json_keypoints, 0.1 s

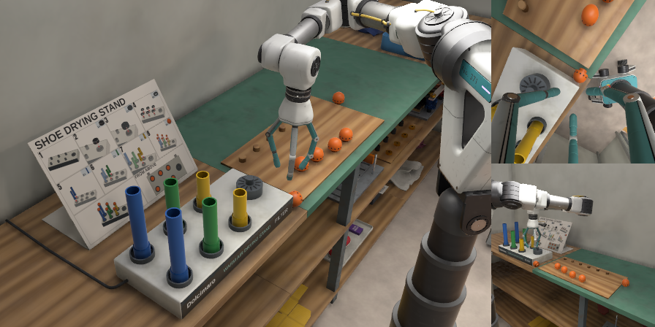R 333 -260 968, 4 4 -100, -75 66 0, 57, tips 0 -35 200, 30 17 199, -30 18 199. Base. Camera 578 773 1742, -10 -80 -58, -99 12 1
{"arm": {"points": [328.2, -264.3, 1087.4, 362.0, -285.4, 967.7, 303.9, -234.1, 967.4], "thumb": [0.0, -35.1, 199.7], "index": [30.4, 17.4, 199.2], "middle": [-30.5, 17.9, 199.4]}, "base": [0.0, 0.0, 0.000]}

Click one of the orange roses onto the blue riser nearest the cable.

{"arm": {"points": [287.0, -269.4, 1035.9, 321.0, -289.9, 916.2, 263.1, -238.1, 916.1], "thumb": [0.0, -35.3, 199.7], "index": [30.5, 17.5, 199.2], "middle": [-30.6, 18.1, 199.4]}, "base": [0.0, -0.1, 0.000]}
